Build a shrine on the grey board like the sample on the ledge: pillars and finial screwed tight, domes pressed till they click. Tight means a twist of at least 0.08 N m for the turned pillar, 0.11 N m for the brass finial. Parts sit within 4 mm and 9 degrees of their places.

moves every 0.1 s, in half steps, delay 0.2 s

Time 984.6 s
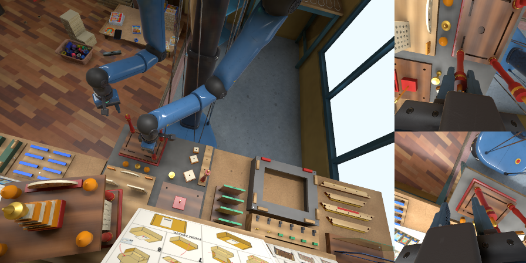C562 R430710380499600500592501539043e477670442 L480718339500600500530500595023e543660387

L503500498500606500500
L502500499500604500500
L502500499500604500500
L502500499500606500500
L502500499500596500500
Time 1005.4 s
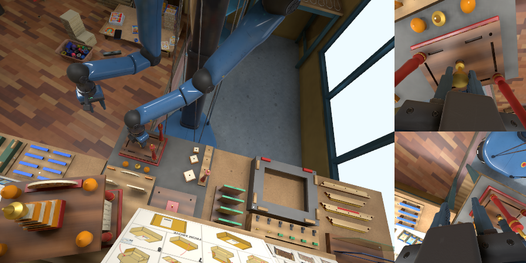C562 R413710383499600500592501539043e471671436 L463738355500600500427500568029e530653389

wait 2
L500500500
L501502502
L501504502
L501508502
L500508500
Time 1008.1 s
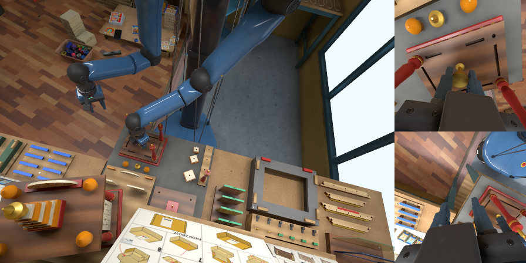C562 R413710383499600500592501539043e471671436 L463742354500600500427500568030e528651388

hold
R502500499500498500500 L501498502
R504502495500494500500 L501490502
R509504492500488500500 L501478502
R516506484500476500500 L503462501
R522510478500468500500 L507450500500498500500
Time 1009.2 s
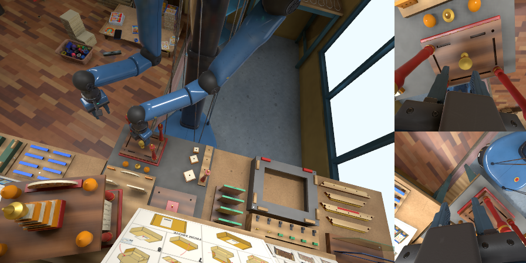C562 R418713378499600500578500563043e472671436 L466730354499600499424500565042e538659392

R524512474498462501500 L597458483494474502500
R524512474498462501500 L599464482494474502500
R524512474500464500500 L601468478496474501500
R523512473500464500500 L600472474496476501500
R524514474499462498500 L599474472494476502500
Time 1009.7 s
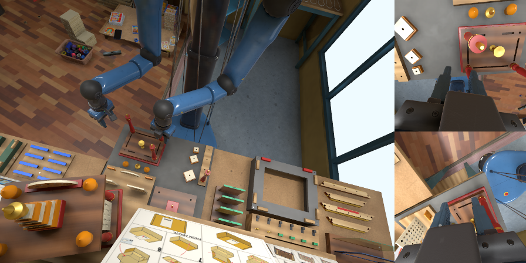C562 R426717370499600500547501588043e471671435 L493715351496600494411499545035e559668400

R524514474499462498500 L601476471493474500500
R524512474500462500500 L604478472494474499500
R523512473500464500500 L604480472494476499500
R523514473500464500500 L603482470493476500500
R524514474500462500500 L603482470493476500500
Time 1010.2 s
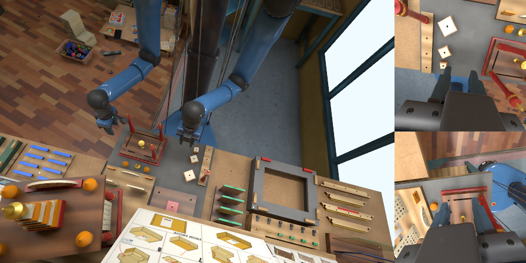C562 R432720362499600499513501599043e470670433 L520708343496599488403499523035e573670408

R522514476500462500500 L604482472494476499500
R522514476499464498500 L605484473493476497500
R524514474499464498500 L606484475493476497500
R524514474500462500500 L607484477493474497500
R522514476500462500500 L605484478493474497500
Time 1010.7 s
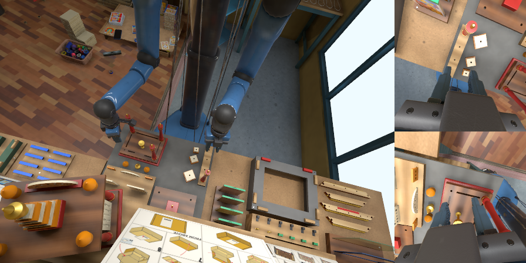C562 R438725355500600500477500597043e469670429 L548703336499598482400499501035e579670416

R522514476500464500500 L602484480493476497500
R521514474500464500500 L596486482493478497500
R521514477500464500500 L581488484495480496500
R521514477500462500500 L563490487496484498500
R521514477499462498500 L542494491496490498500
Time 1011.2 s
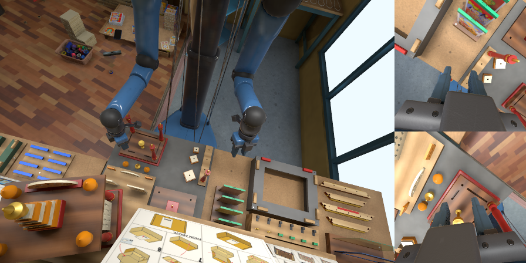C562 R445729348500600500445500583043e469670424 L576698330504597477402499479035e578670418

R521514477499464498500 L526496495499494498500
R519514478500464500500 L512498499
R520516479500462500500
R520516479500462500500
R519516478498464501500
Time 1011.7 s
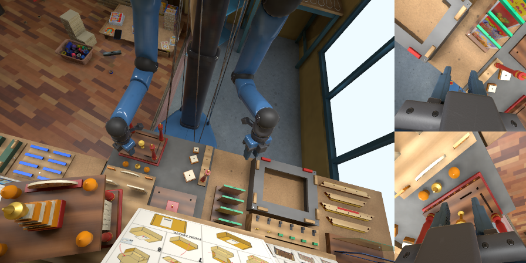C562 R450733341500600500419500558043e468669419 L586697328507597476405500470035e578670416

R517518479500464500500
R520518479500462500500
R518518481500462500500
R517520482500464500500
R517520482499468498500
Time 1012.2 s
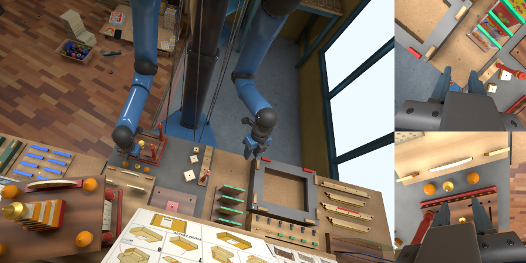C562 R456738335500600500403500526043e469667413 L586697328508597476405500470035e578670416

R513522484499472498500
R508520490498480501500
R505514497500490500500
R502508499
R500502500500500500500
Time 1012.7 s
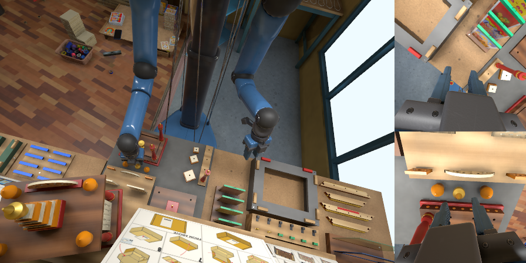C562 R459744331500600500400500498043e469666408 L586697328508597476405500470035e578670416

hold
hold
R500508500
R500522500
R500534500
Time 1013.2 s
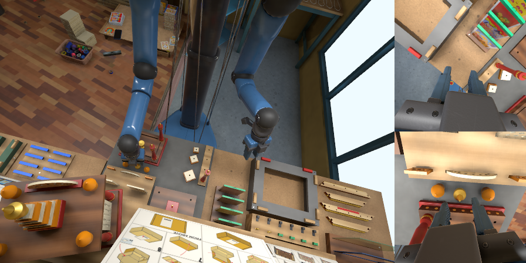C562 R460745331500600500400500496043e469666408 L586697328508597476405500470035e578670416

R498542501
R499536503
R501522502
R502508499
R500502500
